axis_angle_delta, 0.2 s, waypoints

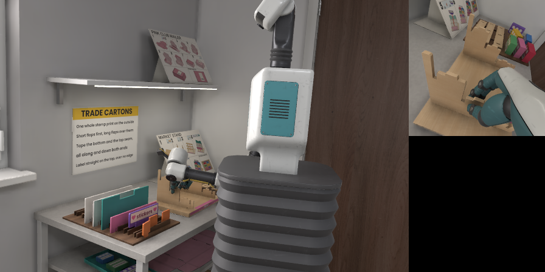R 385 -403 84, 32 -14 -94, -37 -93 1, 0, tips 18 39 124, 25 54 126, 9 54 125, -10 43 56, -22 42 51. Base. Camera 21 1160 575, 15 -98 -15, -98 -17 6

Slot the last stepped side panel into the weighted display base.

position: 0.1 0.1 -0.2; rotation: 0.51 0.86 -0.01 0.7; thumb: 0.1 3.1 -1.5; index: -0.6 -1.8 -0.8; middle: -0.4 -1.6 -0.8; ring: 0.0 -0.1 0.0; little: 0.1 -0.1 0.1
base: 0.0 0.0 0.0
